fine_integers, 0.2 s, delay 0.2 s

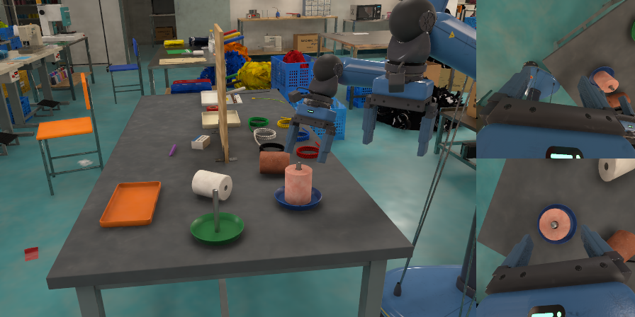R 602 -175 931, 37 10 -92, 26 -97 0, 94. L 612 105 1048, 2 -1 -100, 35 -94 1, 94. Base. Camera 1228 588 1323, -45 -81 -38, -87 50 -3
60161,-17462,93140,-30027,-3896,-6028,9400,61216,10455,104824,30803,5636,233,9400,0,0,0

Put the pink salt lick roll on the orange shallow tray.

62247,-16780,87829,-30025,-3901,-6171,9400,61236,10438,104812,30804,5635,232,9400,1,0,0
